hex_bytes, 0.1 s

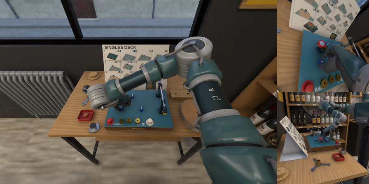R -91 474 349, 1 100 0, 51 0 86, 7, tips 15 32 124, 15 63 126, 7 45 63, -10 42 56, -22 42 51. Base. Camera 1346, 0 71 70, 100 0 0

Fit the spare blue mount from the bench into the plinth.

8037FF81F800800800FFF800800800800800800800800800800800800800800800800800800
